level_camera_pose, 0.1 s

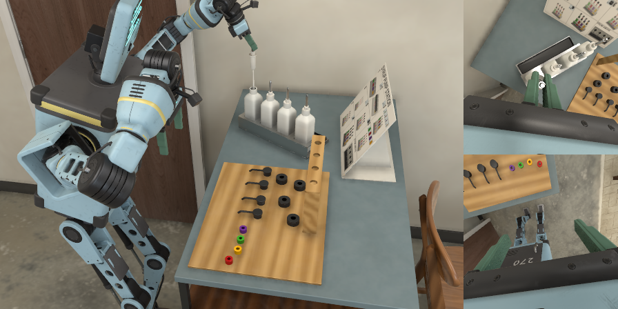R -185 739 1071, 0 100 0, -23 0 -97, 110. L 53 802 1749, 48 87 5, 11 0 -99, 8. Base. Camera 1172, -2 60 80, 100 4 0
R454685518500600500477500403110 L513700687548587505511500401008 B500500500

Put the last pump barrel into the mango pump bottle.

L513712687549587505511500401000
